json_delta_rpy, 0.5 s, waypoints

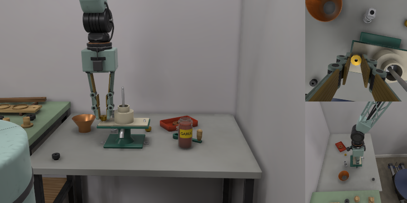R 499 -628 124, 0 0 -100, -68 -73 0, 26. Base. Camera -550 45 512, 72 -64 -27, -66 -75 -1

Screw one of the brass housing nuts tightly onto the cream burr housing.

{"arm": {"position": {"x": 0.1, "y": 0.0, "z": -0.4}, "rotation": {"roll": 0.0, "pitch": 0.0, "yaw": 2.6}, "grip": 0.21}, "base": {"forward": 0.1, "left": 0.2, "turn_left": 0.0}}
